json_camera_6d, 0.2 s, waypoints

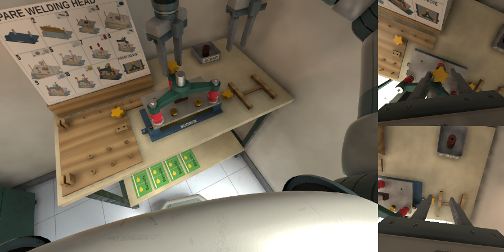R 187 -321 621, 0 53 85, 90 -38 23, 56. L -60 -210 559, 0 53 85, 57 -70 44, 63. Base. Camera 549, 0 -52 -85
{"right": {"position": [0.187, -0.321, 0.621], "rotation": [-0.444, -0.763, 0.470, 0.896, -0.376, 0.235], "gripper": 0.056}, "left": {"position": [-0.060, -0.210, 0.559], "rotation": [-0.823, -0.483, 0.299, 0.568, -0.698, 0.436], "gripper": 0.063}, "base": [0.000, 0.000, 0.000]}

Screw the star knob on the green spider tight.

{"right": {"position": [0.187, -0.321, 0.621], "rotation": [-0.443, -0.763, 0.470, 0.896, -0.376, 0.235], "gripper": 0.056}, "left": {"position": [-0.060, -0.210, 0.559], "rotation": [-0.823, -0.483, 0.298, 0.568, -0.698, 0.437], "gripper": 0.021}, "base": [0.000, 0.000, 0.000]}
